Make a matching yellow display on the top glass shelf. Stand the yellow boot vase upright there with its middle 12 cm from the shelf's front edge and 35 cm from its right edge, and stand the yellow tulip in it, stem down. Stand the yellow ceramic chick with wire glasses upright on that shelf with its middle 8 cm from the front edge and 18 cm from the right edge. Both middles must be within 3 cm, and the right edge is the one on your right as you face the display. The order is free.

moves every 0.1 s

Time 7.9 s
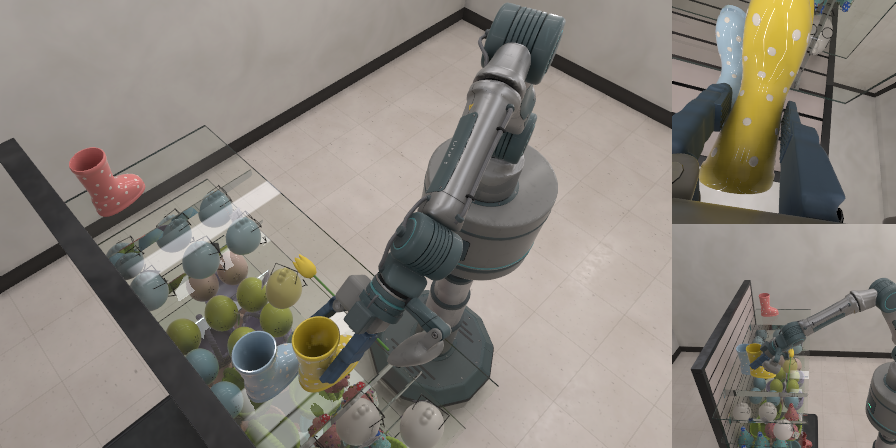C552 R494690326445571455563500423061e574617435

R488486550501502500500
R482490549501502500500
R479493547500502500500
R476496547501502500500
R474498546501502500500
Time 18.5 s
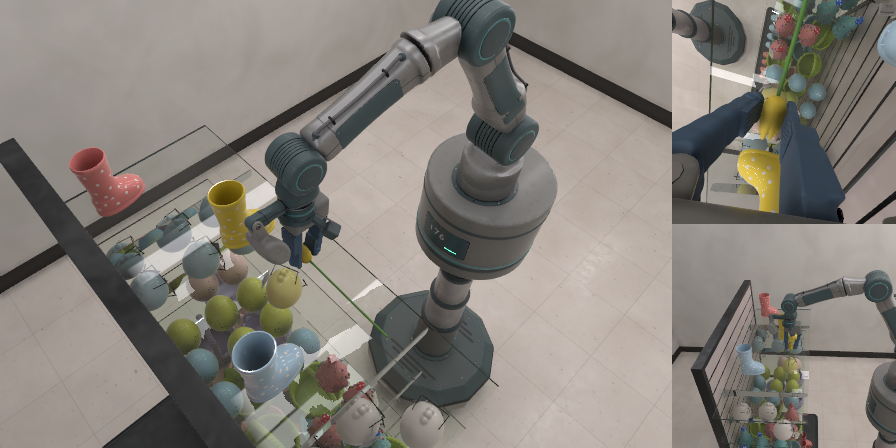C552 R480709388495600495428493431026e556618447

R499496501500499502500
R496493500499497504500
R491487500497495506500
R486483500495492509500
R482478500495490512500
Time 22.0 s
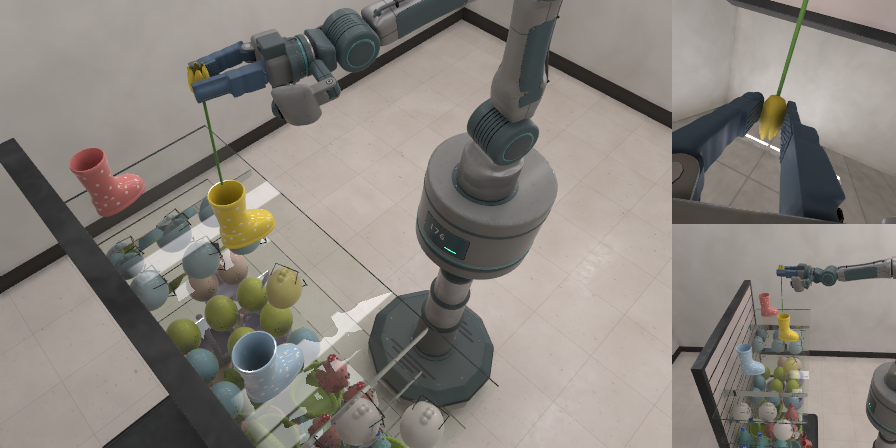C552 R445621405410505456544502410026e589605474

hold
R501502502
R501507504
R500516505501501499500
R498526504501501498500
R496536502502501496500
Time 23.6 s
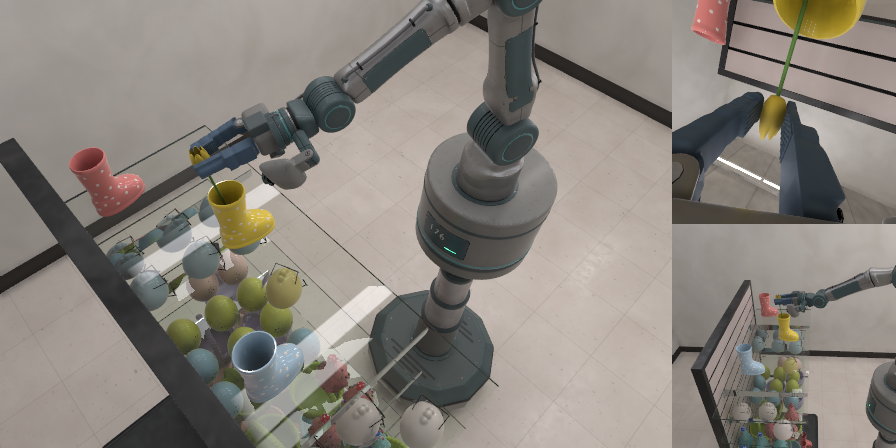C552 R438663404412522459543502410026e574608467

hold
hold
R503500500500500500524
R503500499
hold
R502499500
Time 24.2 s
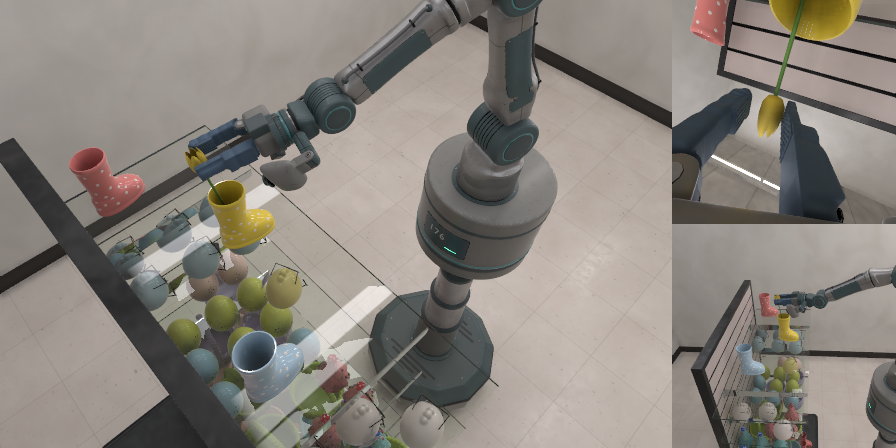C552 R438663403412523459543502410040e574608467

hold
hold
hold
hold
R506497502
R512497504
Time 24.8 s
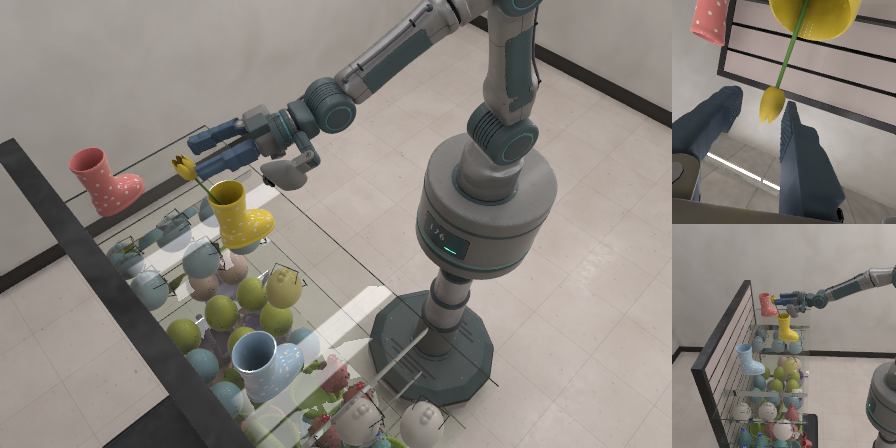C552 R439663404412523459543502410050e574607467

R521499509500499500500
R527503513500497500539
R529511518500495500500
R529521520500493500500
R527531522500491500500
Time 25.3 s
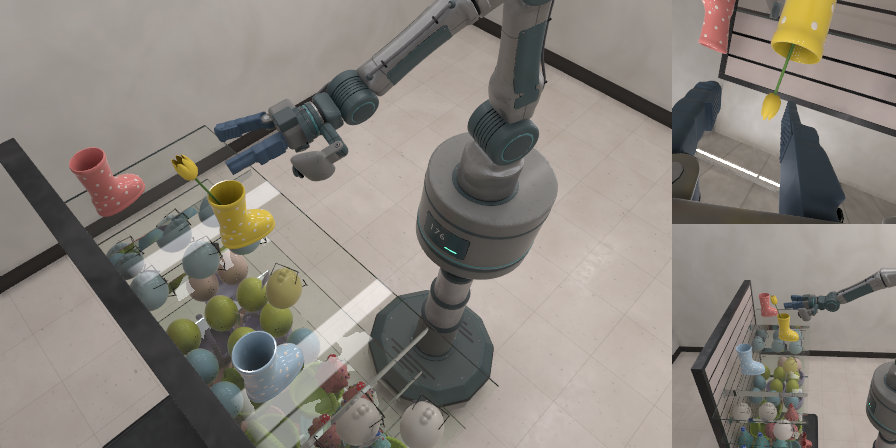C552 R452668411415523453549502413084e583605472

R526536523499489500500
R526539523499489500500
R526539523500489500500
R526539523500489500500
R526538523500489500500
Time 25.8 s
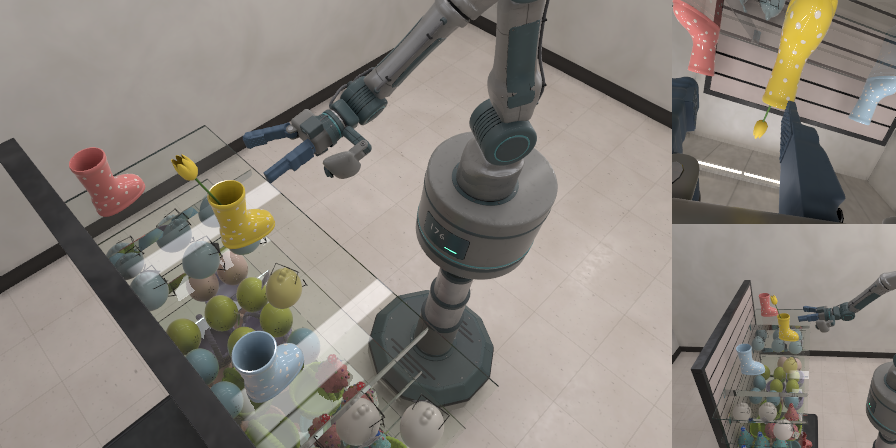C552 R465688423426522437565501424089e579606475

R525539522500490500500
R524540522500490500500
R523541521499490500500
R523542519499490500500
R522543514500491500500
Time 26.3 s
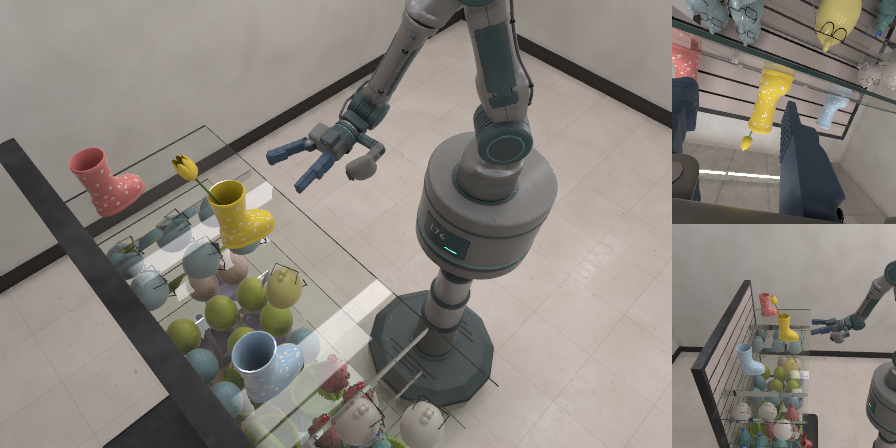C552 R478710434439521424578500438089e559612481

R521544508500491501500
R519545498500491500500
R516544489500491500500
R512541478500492500500
R508538470501493500500
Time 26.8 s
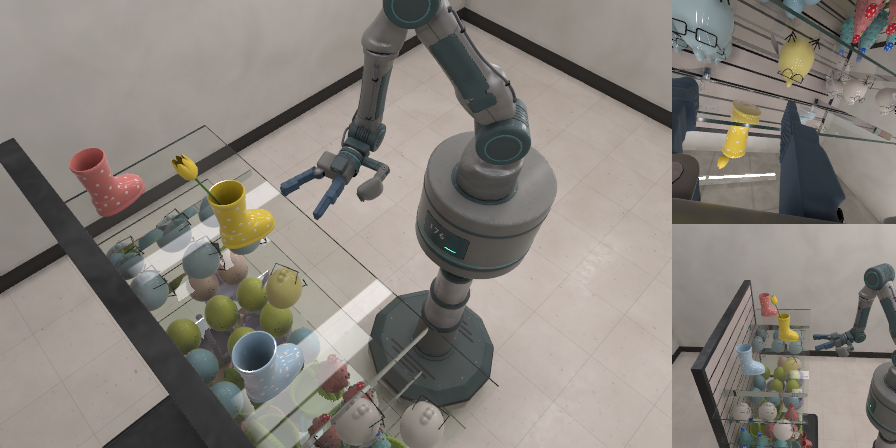C552 R486734432452520415587500451089e533627485

R503534464501493500500
R500530461501494500500
R498525463500494500500
R498520468500495500500
R498514478500497500500
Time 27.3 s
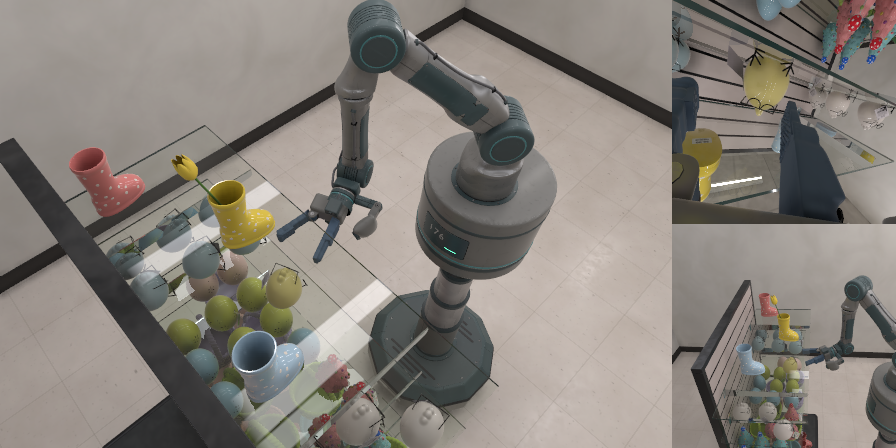C552 R485750413462521410592500461089e518642472

R500508486501498500500
R501503494
hold
hold
R500499496
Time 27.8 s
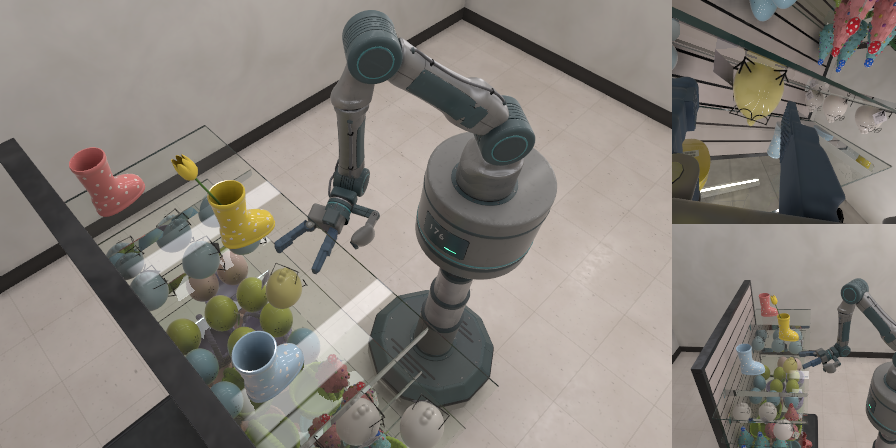C552 R485752409464521409593500463089e517644469

R498500492
R496502485
R494504480499501500500
R493505476
R492504476
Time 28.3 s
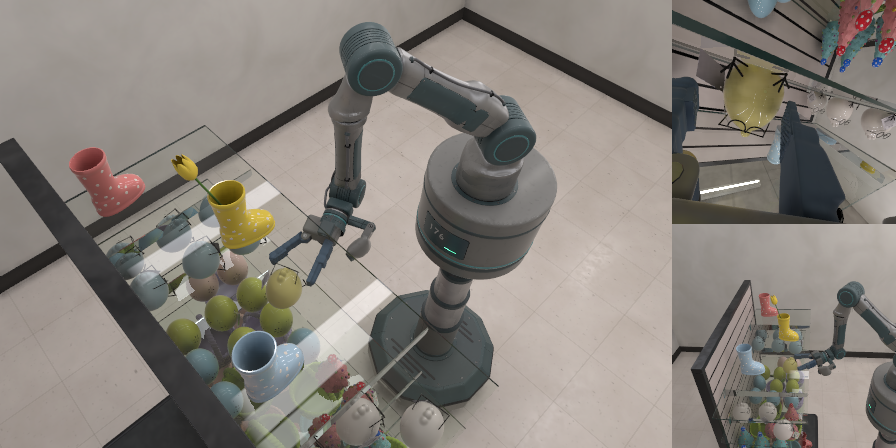C552 R482754400463521409593500462089e516647461

R492503480
R494503484
R495502488
R497500491
R498499495
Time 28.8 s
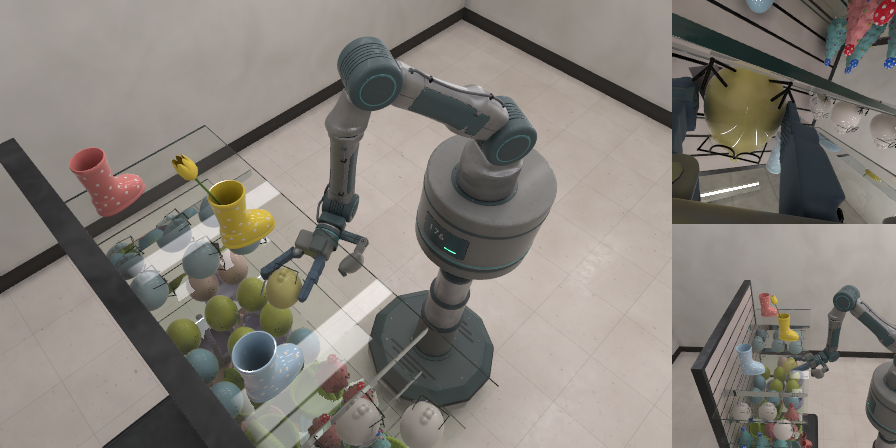C552 R477756392463521409593500462089e516649455

R500499497
hold
R501499499
R501499500500500500460
R502499500500500500460
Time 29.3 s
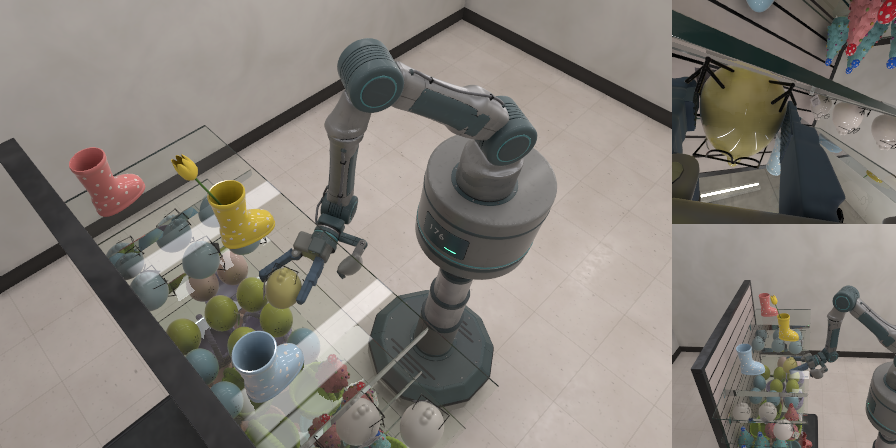C552 R477757391463521409593500462089e516649454

R502499500500500500460
hold
R502498500500500500490
R502498500500500500490
R502498500500500500490
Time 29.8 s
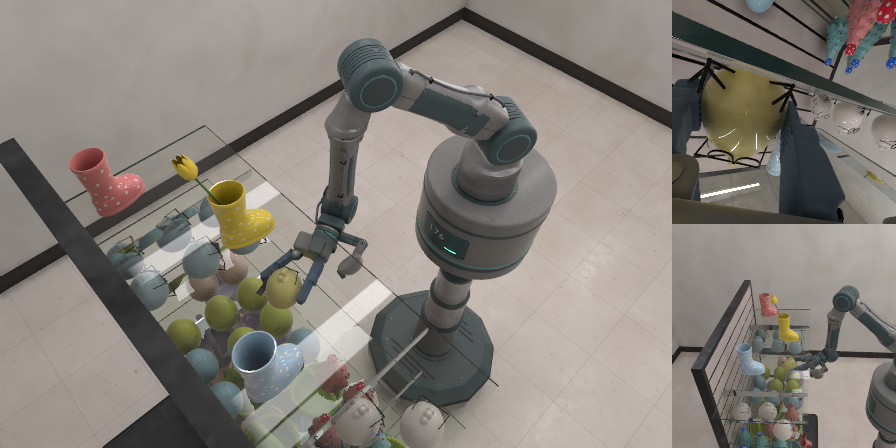C552 R477757391463521409593500462084e516649454

hold
hold
hold
hold
R502497502
R503495503
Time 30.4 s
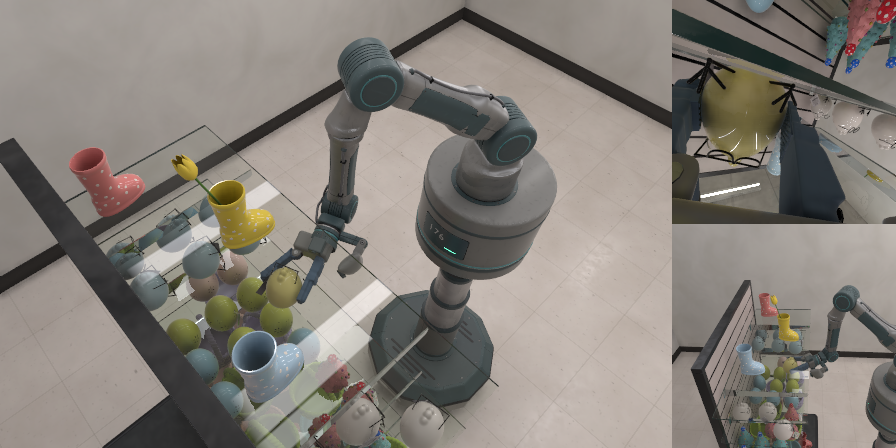C552 R477756391463521409593499462084e516649454

R504492505
R504491506
R504492506
R504493505
hold
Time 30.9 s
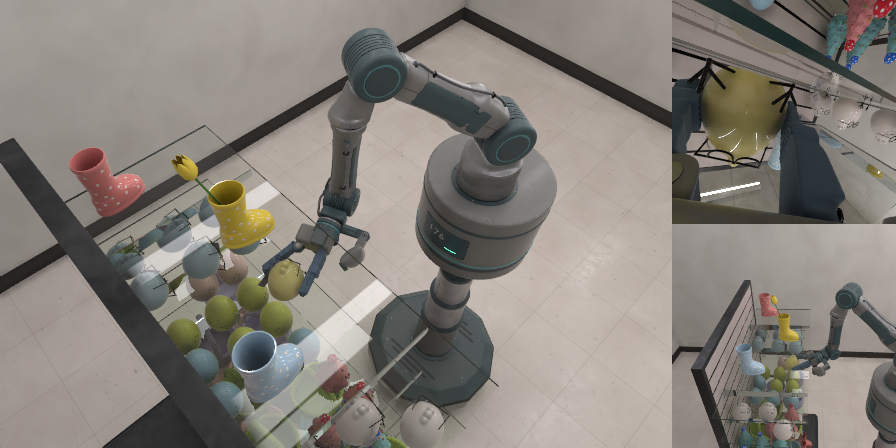C552 R478753394463521409593499462084e518646457

hold
hold
R502499500500500501500
hold
R503498503
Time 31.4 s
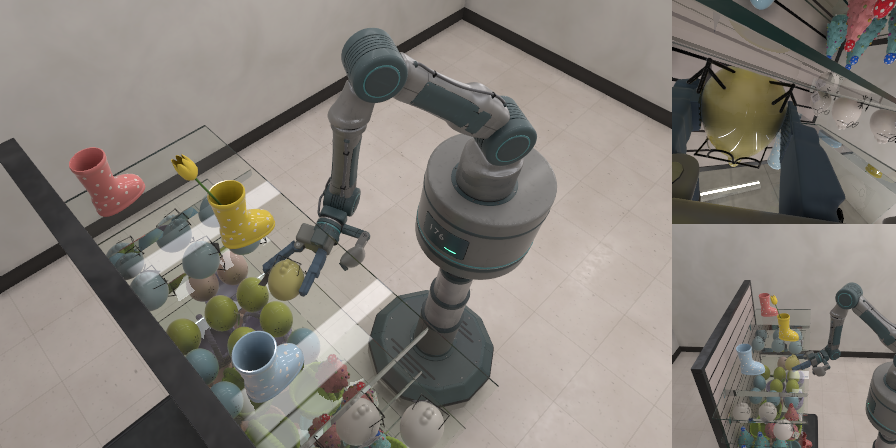C552 R478753395463521409593500462084e518646457

R504497508
R506497518500502500500
R510496529500503500500
R513495539500504501500
R514493546500504501500
